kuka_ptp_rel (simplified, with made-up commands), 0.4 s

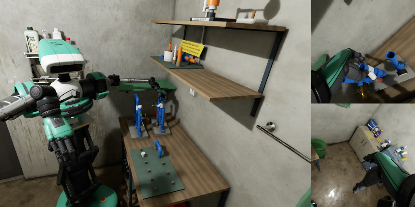R joints 92 48 -61 97 -113 93 -138, 535 -205 502, 0 0 -100, 100 0 0, 96, tips 15 -12 123, 21 106 124, 4 106 125, -13 107 122, -28 104 102. L joints 106 133 -99 93 67 -58 18, 144 768 281, -4 2 -100, -58 -82 1, 18, tips 17 -30 124, 24 -62 124, 5 -65 126, -10 -43 56, -22 -42 51. Torso joints 392. Base. Camera 1085 -368 939, -61 68 -42, 72 69 7

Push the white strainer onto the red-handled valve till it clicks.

R: PTP_REL {A1 0.02, A2 -0.16, A3 -0.06, A4 -0.09, A5 -0.07, A6 0.03, A7 0.04}
L: PTP_REL {A1 0.07, A2 -0.24, A3 -0.37, A4 -0.33, A5 -0.03, A6 0.29, A7 0.04}
L: GRIP(5.9)
L: SET_thumb({thumb_x -1.6, thumb_y 39.0, thumb_z 18.6})
L: SET_index({index_x 2.4, index_y -16.8, index_z 6.1})
L: SET_middle({middle_x -1.1, middle_y -21.8, middle_z 9.9})
